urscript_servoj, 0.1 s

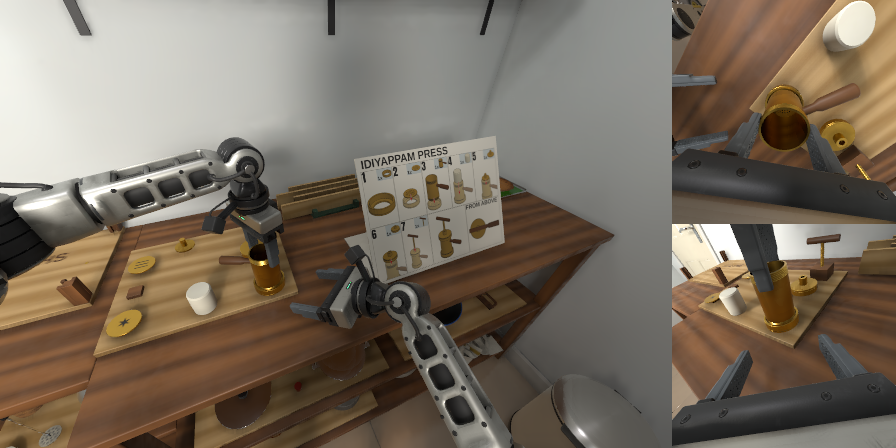R joints 15 0 -30 96 -129 57 -45, 447 111 54, 31 86 -40, 94 -34 0, 88. L joints 79 44 -79 92 -98 93 -166, 485 218 111, 0 0 -100, 54 84 0, 59. Torso joints 395. Base. Camera 126 12 482, 79 11 -61, 14 -99 0
servoj([0.2601, -0.0033, -0.5192, 1.6699, -2.2531, 0.9954, -0.7894]) # right
rq_move(51) # right
servoj([1.3702, 0.7680, -1.3818, 1.6030, -1.7122, 1.6218, -2.8917]) # left
rq_move(118) # left
set_torso([0.395])
set_base([0.000, 0.000, 0.0000])

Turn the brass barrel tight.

rq_move(88) # left
set_base([0.000, 0.000, 0.0002])
